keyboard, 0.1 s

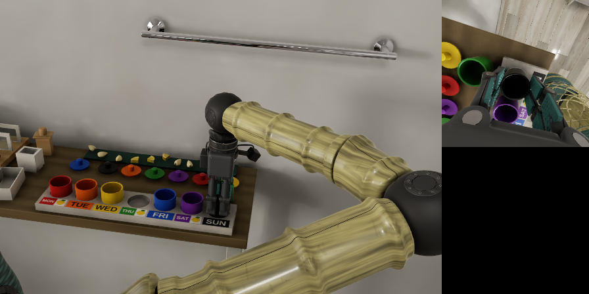R 29 662 922, 0 100 0, -14 0 -99, 50. Camera 714, 2 49 87, 100 -5 0

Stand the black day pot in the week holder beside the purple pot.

> z12
